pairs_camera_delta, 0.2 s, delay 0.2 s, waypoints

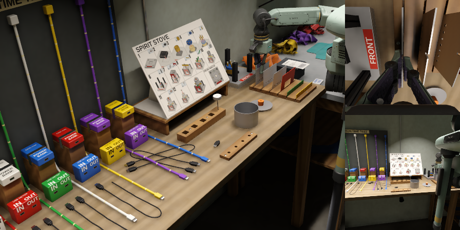R 407 -209 1870, 8 87 49, 76 27 -60, 1. Base. Camera 1703, -8 -87 -49

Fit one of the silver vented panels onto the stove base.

position x=-15 y=-65 z=-25 rotation rx=+0.0 ry=+0.0 rz=+0.1 grip=-1 | base forward=+0 left=+0 turn_left=+0.0
